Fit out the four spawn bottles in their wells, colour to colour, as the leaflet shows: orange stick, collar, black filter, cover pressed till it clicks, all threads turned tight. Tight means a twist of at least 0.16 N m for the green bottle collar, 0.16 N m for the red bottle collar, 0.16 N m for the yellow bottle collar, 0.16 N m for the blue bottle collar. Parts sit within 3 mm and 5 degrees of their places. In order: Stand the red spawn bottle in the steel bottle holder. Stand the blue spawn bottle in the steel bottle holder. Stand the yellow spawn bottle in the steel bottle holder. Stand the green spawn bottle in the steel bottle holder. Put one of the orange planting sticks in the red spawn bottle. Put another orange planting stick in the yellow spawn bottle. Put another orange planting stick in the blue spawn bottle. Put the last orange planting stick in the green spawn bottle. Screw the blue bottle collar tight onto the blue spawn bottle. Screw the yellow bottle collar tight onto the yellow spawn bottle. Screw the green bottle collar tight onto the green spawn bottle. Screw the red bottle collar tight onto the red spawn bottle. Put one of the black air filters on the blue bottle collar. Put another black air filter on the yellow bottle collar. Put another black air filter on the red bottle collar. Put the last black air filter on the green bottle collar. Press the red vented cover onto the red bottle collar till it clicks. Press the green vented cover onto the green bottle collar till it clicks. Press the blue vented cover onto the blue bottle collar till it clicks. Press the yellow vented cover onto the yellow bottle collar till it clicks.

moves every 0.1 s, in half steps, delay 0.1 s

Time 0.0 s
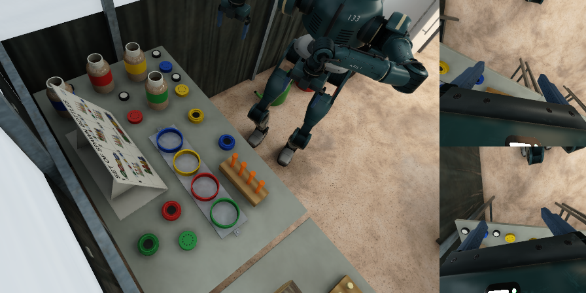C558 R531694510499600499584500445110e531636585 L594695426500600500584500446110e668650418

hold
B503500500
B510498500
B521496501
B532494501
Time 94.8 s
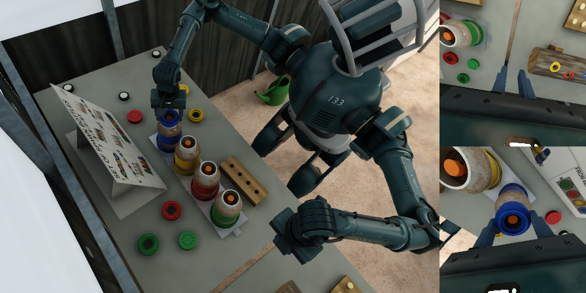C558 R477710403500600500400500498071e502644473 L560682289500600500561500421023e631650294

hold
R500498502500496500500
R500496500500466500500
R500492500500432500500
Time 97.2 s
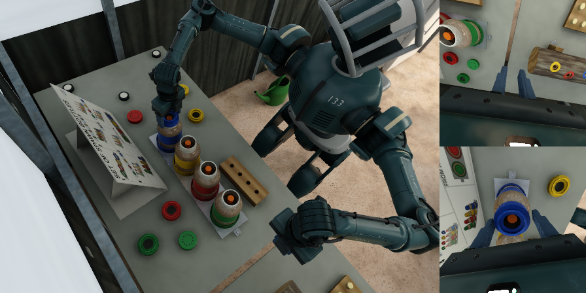C558 R477709403500600500551500586076e500654474 L560682289500600500561500421023e631650294

R500500500500386498500e500502502
R500500500500386500500
R500500498498386500500
R500502500500390498500e500502502
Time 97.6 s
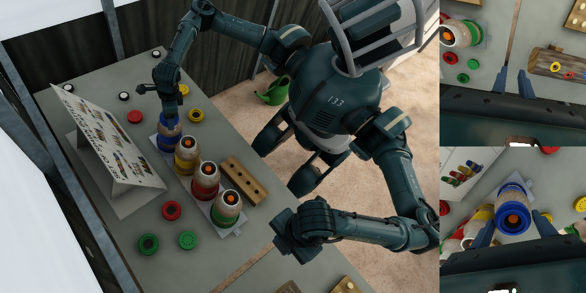C558 R477709403500600500468500595076e500655474 L560683289500600500561500421023e631650294

R500500500500400498500
R500498500500416500474
R500500500500450500500
hold
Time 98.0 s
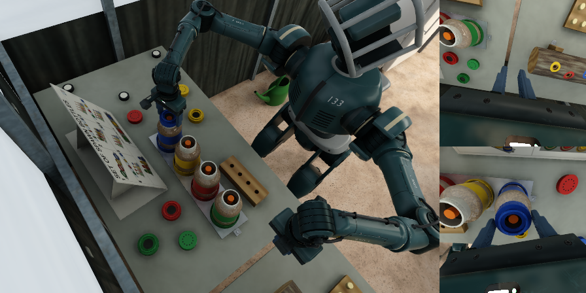C558 R477709403500600500414500552065e499656474 L560682289500600500561500421023e631650294

hold
hold
hold
R500506500500534500500
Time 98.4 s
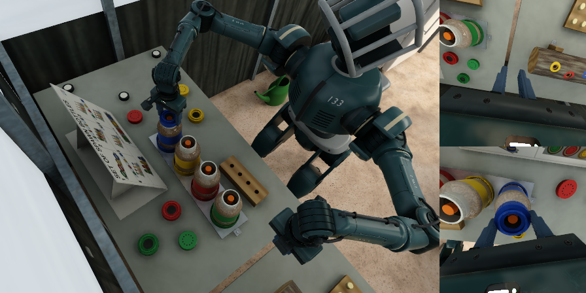C558 R477709403500600500414500551064e499656474 L560682289500600500561500421023e631650294

R500510500500572500500 L500500500
R500510500500596500500e500496502
R500510500500608502500e500494502
R500510500502614501500e502492500
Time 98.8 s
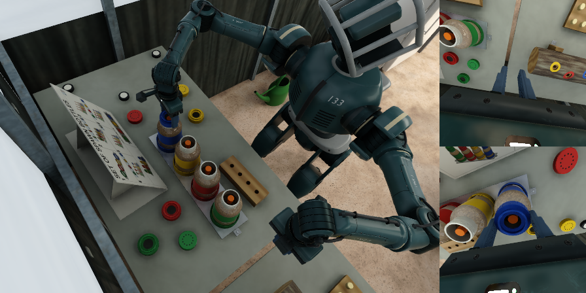C558 R477709403500600500463500593064e500655474 L560682289500600500561500421023e631650294

R500510500502614501500
R500510502502616500500
R500510502502616500500
R500510502502616500500e500496498
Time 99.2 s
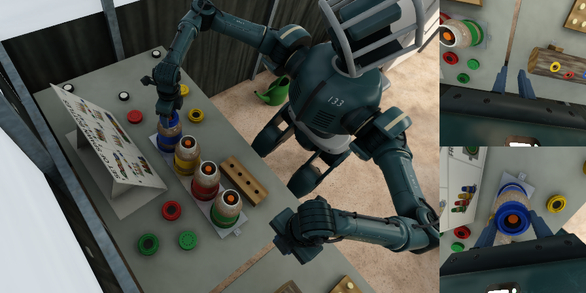C558 R477709402500600499536501593064e500654474 L560682289500600500561500421023e631650294

R500510502502614500500e501488498
R500510502502614500500
R501510504502616500500
R501510504502616500500e500498500
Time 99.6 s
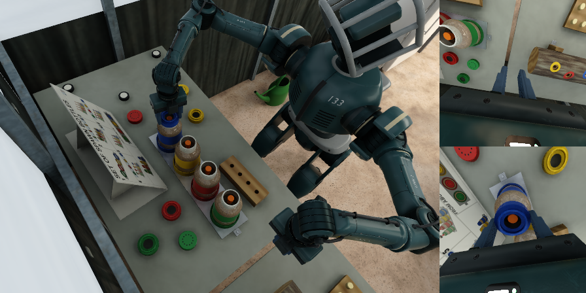C558 R477710402500600499597501524064e500653474 L560682289500600500561500421023e631650294

R503510503502616500500e501492498
R503510503502616500500e501492498
R503512503502614500500e500498498
R503512503502614500500e500498498
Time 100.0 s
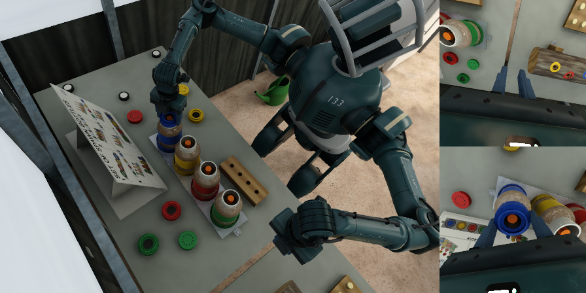C558 R477710402499600499582500443064e500651474 L560682289500600500561500421023e631650294

R503512503502616500500e501494498
R503512503501616498500e501494498
R503512503501614498500e501492496
R505512503502616500500
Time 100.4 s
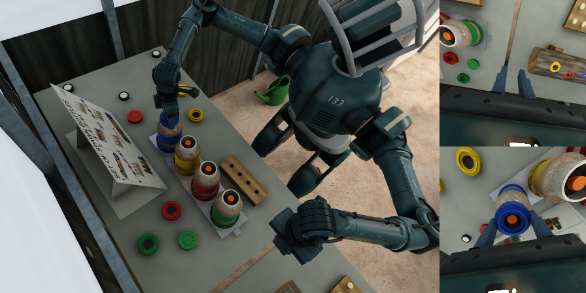C558 R477710403499600499521499402064e501650474 L560682289500600500561500421023e631650294

R504512501502616500500
R504512501501614498500
R504512501501614498500e501492496
R504512501501616498500e503488495
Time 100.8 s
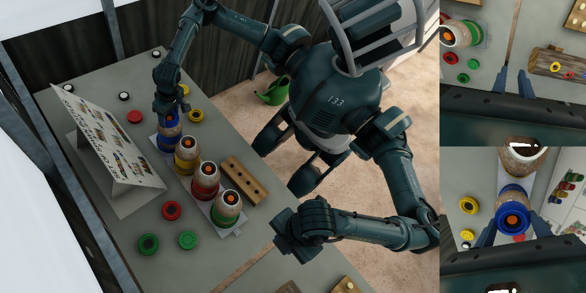C558 R477710403499600499431499427064e501647473 L560682289500600500561500421023e631650294

R504512501501614498500e501494496
R504512501501602498500e501496496
R504512501501584498511e501494498
R504512499501550498500
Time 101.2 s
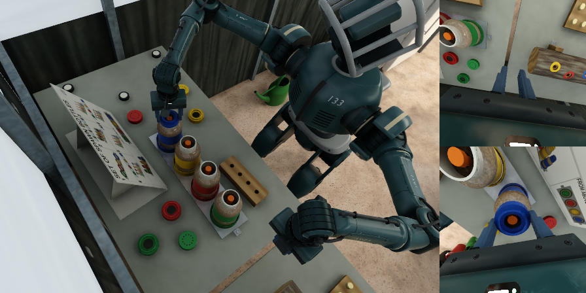C558 R477711403499600500400499493070e502645472 L560682289500600500561500421023e631650294

R500504500
R500500502500504500500
R500498500500496500500
R500494500500470500500
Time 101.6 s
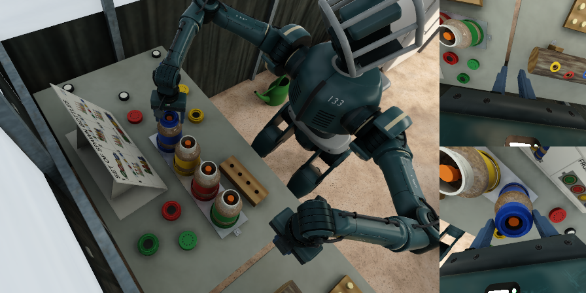C558 R477711403500600500400500500075e502646472 L560682289500600500561500421023e631650294

R500492500500442500500
R498496500500420498500
R498500500500406498500e498506500
R500500500500402500500
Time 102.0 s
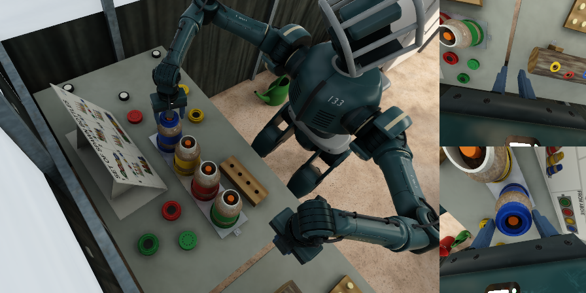C558 R477710403500600500411500455075e501647473 L560682289500600500561500421023e631650294

R500498500500402500500
R500500500500400498500
R500502500500400498500e498508500
R500500500500402498500
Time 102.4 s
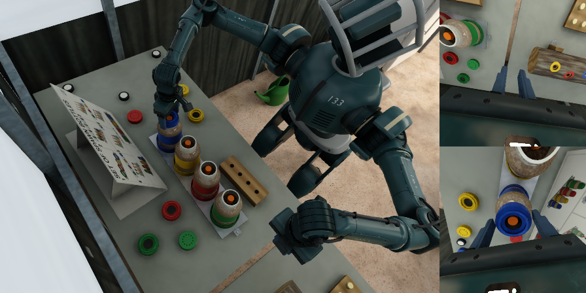C558 R477710403500600500465500406075e501649473 L560682289500600500561500421023e631650294

R500500500500402498500e500502500
R500500500500412500500
R500500498500428500475
R500500500500458500500
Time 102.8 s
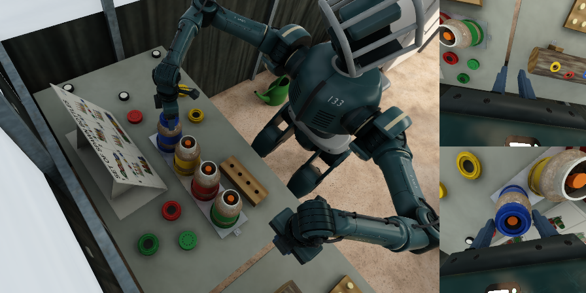C558 R477710403500600500532500405075e501650473 L560682289500600500561500421023e631650294

R500500500500484500500
R500500500
hold
hold
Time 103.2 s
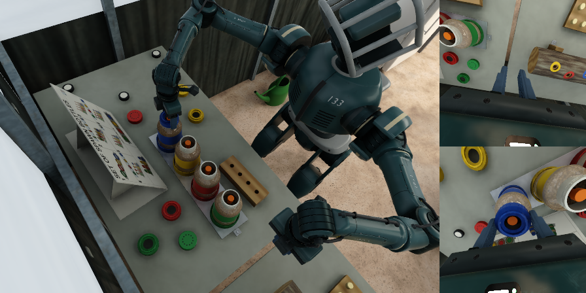C558 R477710403500600500544500410066e500650473 L560682289500600500561500421023e631650294

R500502500500508500500
R500508500500522500500
R500514500500532500500
R500518500500536500500
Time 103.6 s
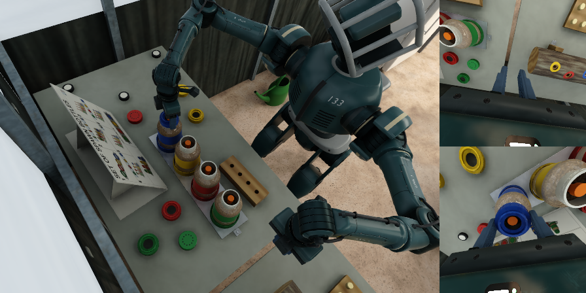C558 R477710403500600500532500405066e500651473 L560682289500600500561500421023e631650294

R500522500500536500500
R500524502500536500500
R500526502500536500500
R500528502500538500500
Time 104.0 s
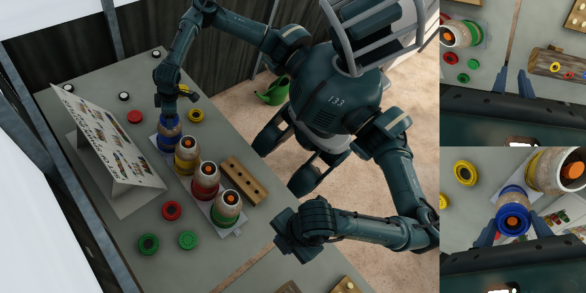C558 R477710403499600500509500400066e500651473 L560682289500600500561500421023e631650294

R500528502501538498500
R500526502501536498500
R500526502501536498500
R500528502501538498500
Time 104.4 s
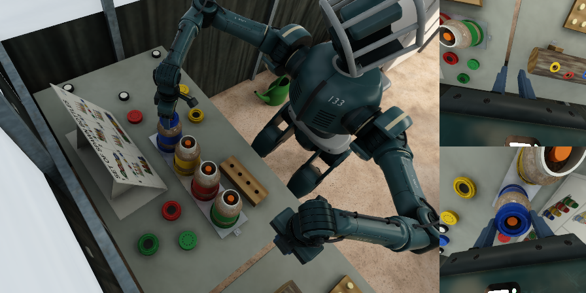C558 R477710402499600500482500402066e500651473 L560682289500600500561500421023e631650294

R500528502500538498500
R500528502500536498500
R500528502501536498500
R500526502501538498500
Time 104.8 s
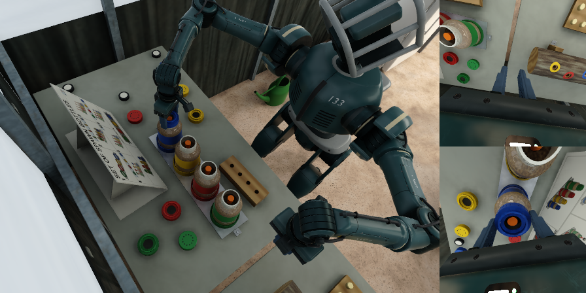C558 R477711402499600500453499412066e500651473 L560682289500600500561500421023e631650294

R501526504501538498500
R501528504501538498500
R501528504501534498500
R498502500500496500500
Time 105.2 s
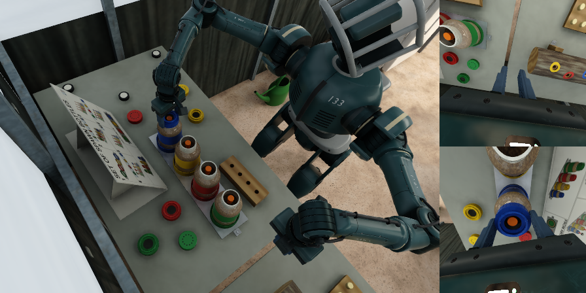C558 R477711402499600500432499427066e500651473 L560682289500600500561500421023e631650294

hold
hold
R500502500
hold
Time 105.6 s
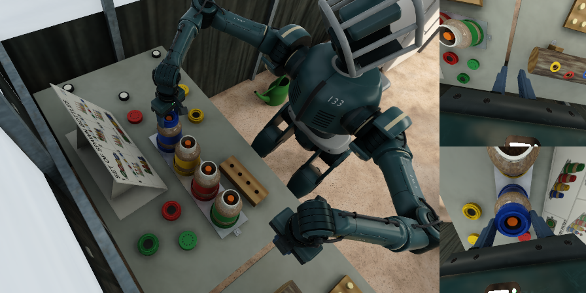C558 R477711402499600500437499422066e500651473 L560682289500600500561500421023e631650294

hold
hold
R500502500500500498510
R500498500
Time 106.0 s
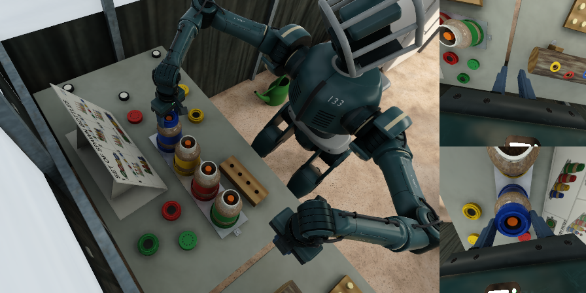C558 R477711402499600500437499422066e500651473 L560682289500600500561500421023e631650294

R500476500
R500452500502500500500
R510448508
R522462515
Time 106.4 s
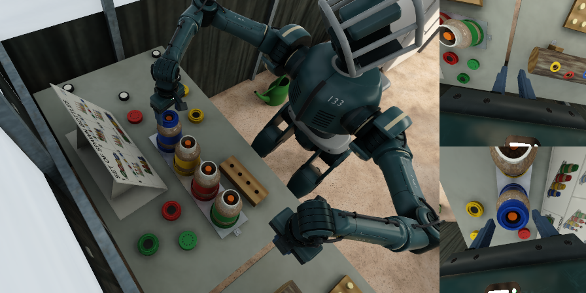C558 R478703403500600500437500422076e501648474 L560682289500600500561500421023e631650294

R533480527
R540496532e512494540
R528500522
hold
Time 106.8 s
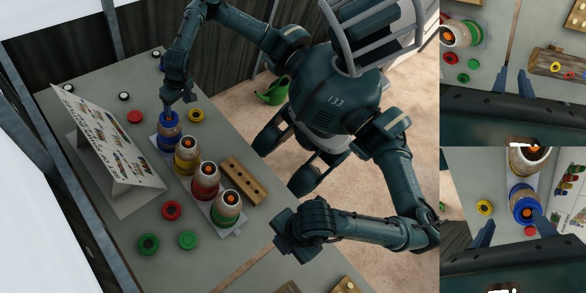C558 R485700408500600500437500422076e503647480 L560682289500600500561500421023e631650294

hold
hold
R500502500 B500500499
B502498491
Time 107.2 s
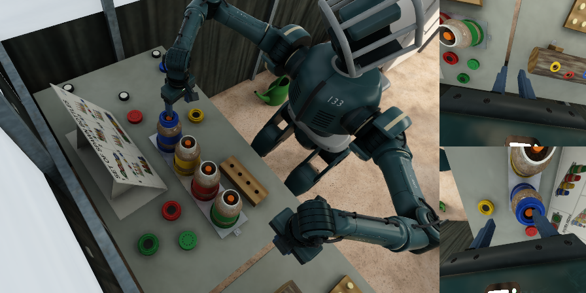C558 R485700408500600500437500422076e503647480 L560682289500600500561500421023e631650294

B505495476
B508492459
B510490445
B511488437
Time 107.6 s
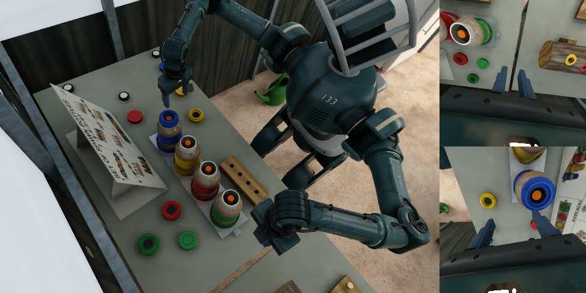C558 R480700424500600500429501430076e506647494 L541682297500600500552500414023e612650295

B512487434
B511487437
B510489445
B508492458
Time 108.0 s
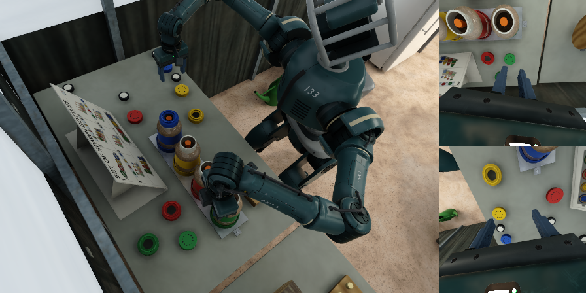C558 R476701450501600500418501443076e512647511 L514682314500600500536500407023e587650298

B505495473
hold
hold
hold
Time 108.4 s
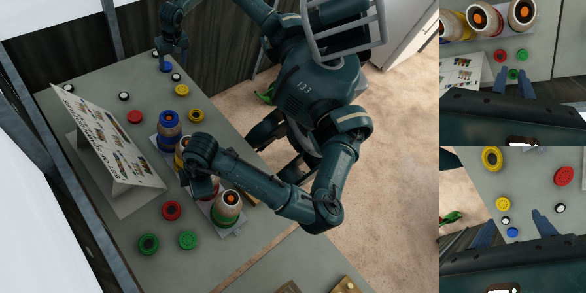C558 R476700459501600500414500448076e517647521 L505682322500600500530500405023e573650302

hold
hold
hold
hold
R512514491500478500500
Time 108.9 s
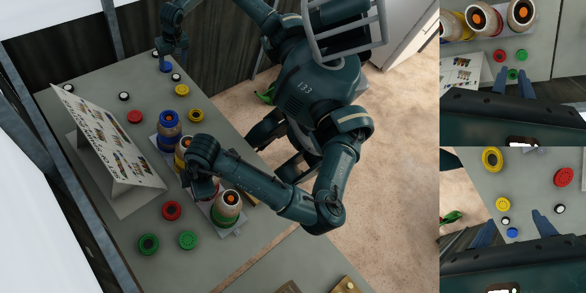C558 R476700459501600500414501448076e517647521 L505682322500600500530500405023e574650302

R524532480500452500510
R534548469498430500500
R543556463498414500500
R548560462500406500500e487516487
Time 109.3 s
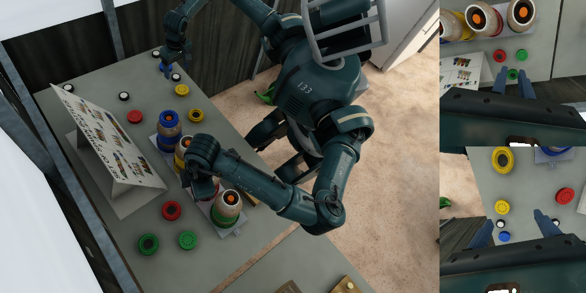C558 R480707455500600500435500424086e516650520 L505682322500600500530500405023e574650302

R548560460500406498500e483516481
R546560460498408499500e483518479
R546560460498406499500e482518477
R548560462500406498500
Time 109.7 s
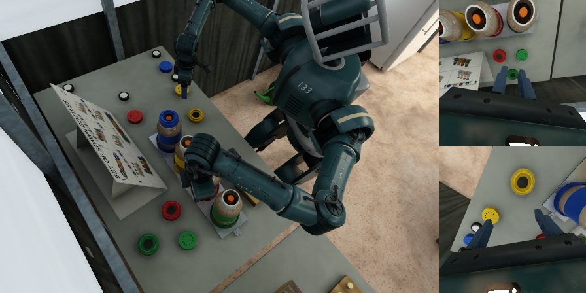C558 R490720446500600500500500400086e513654517 L505682322500600500530500405023e574650302

R547558462500408500500
R540550468498422500500
R529536477498442499500
R515520486500470498500
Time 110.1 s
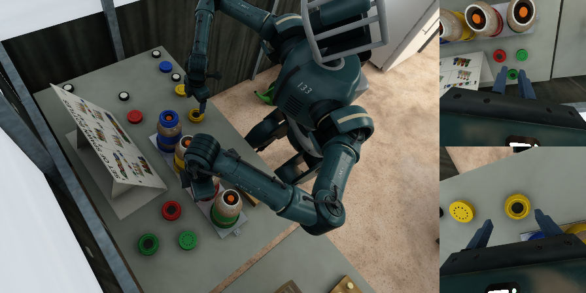C558 R501734438500600500566500425086e508660509 L505682322500600500530500405023e574650302

R505506495500490500500
hold
hold
hold
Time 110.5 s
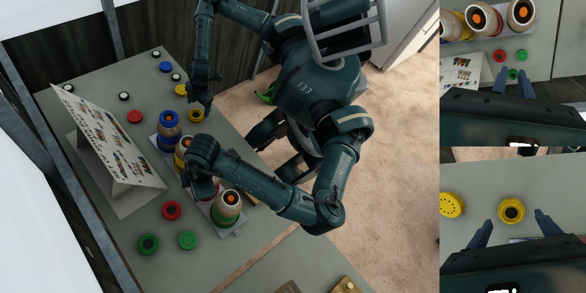C558 R502735437500600500573500431086e507660508 L505682322500600500530500405023e574650302

hold
R494514499e498500499
R489530498e496506491
R492544500
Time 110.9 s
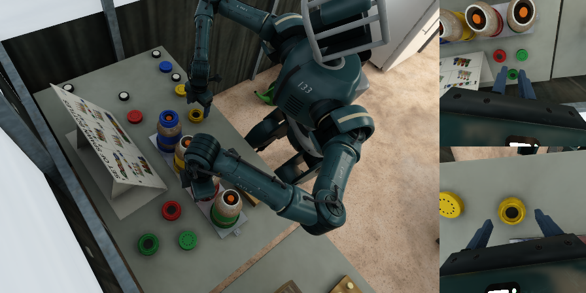C558 R500738437500600500572500431086e507661507 L505682322500600500530500405023e574650302

R498548500
R500542500
R500534500
R500518500
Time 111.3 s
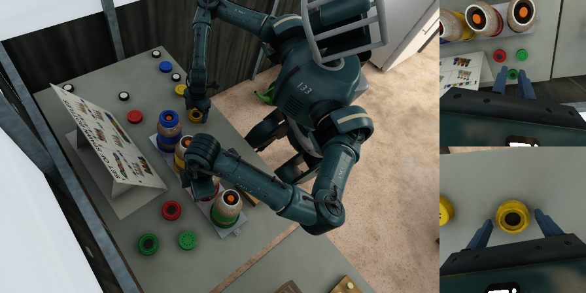C558 R500747437500600500572500431086e506666506 L505682322500600500530500405023e574650302

hold
hold
R500500500500500500464
hold
hold
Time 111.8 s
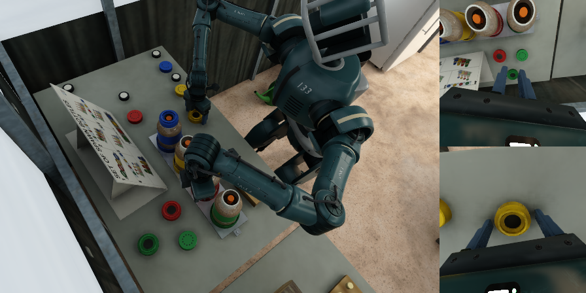C558 R500748437500600500572500431078e506666506 L505682322500600500530500405023e574650302

hold
hold
hold
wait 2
R500474498500498500500
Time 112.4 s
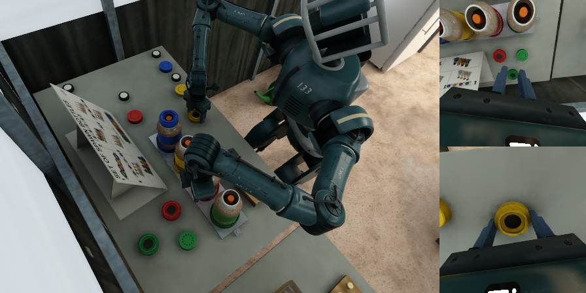C558 R500748437500600500572500431066e506666506 L505682322500600500530500405023e574650302

R499446494500490500500
R497426478500460500500
R495418462500430500500e494458475
R495422452500412500500e491460463
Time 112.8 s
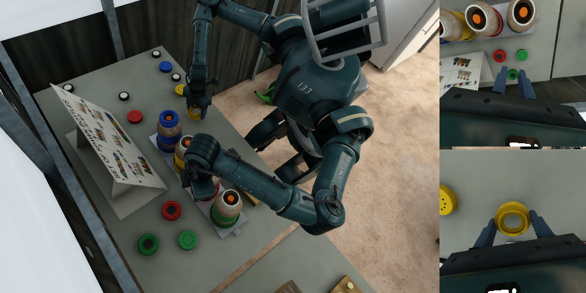C558 R500736433500600500585500448066e506659504 L505682322500600500530500405023e574650302

R494434450500404500500e490472459
R494444448500402498500e491476453
R493448446500402498500
R496454448498402500500
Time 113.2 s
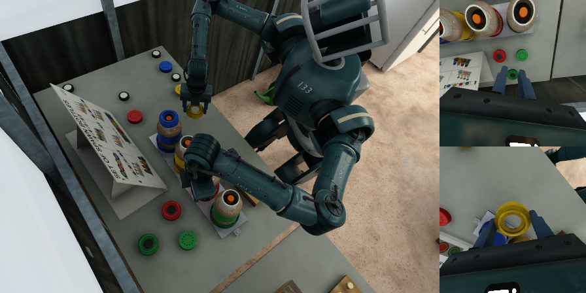C558 R498721422500600500599500516066e504654494 L505683322500600500530500405023e574650302

R496458448498400500500
R494460448500400500500e494490450
R494462448500402500500e496490450
R493464446498402500500e498492449
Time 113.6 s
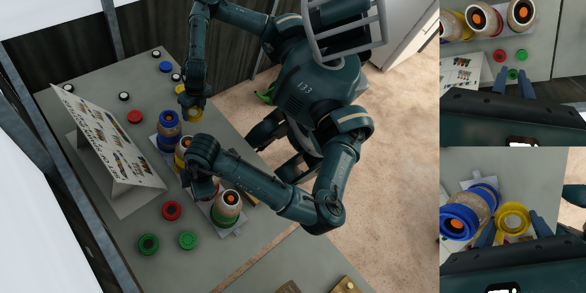C558 R497712411500600501561499579066e502652483 L505682322500600500530500405023e574650302

R494468448498402500500e499498451
R494468448498400500500e500498449
R496470448500400500500e502498448
R496474448500400500500e504502446
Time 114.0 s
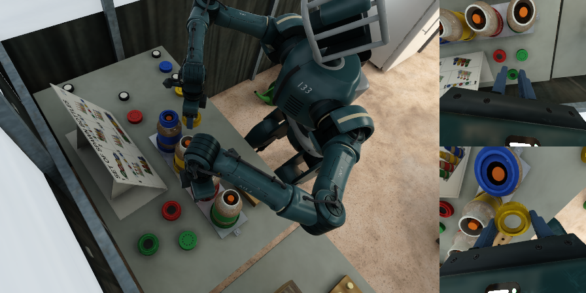C558 R496705401500600500501500600066e502651475 L505682322500600500530500405023e574650302

R493476446498400499500e506500447
R494478448498402499500e508500447
R494482450498404500500e510500448
R496490456498418500500
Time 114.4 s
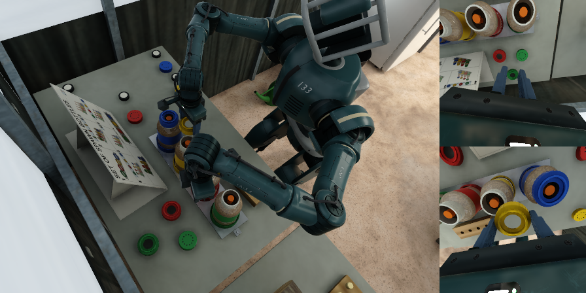C558 R495699388500600500426500568066e504651460 L505682322500600500530500405023e574650302

R496494468500438500500
R498498484500464500500
R501498494
hold
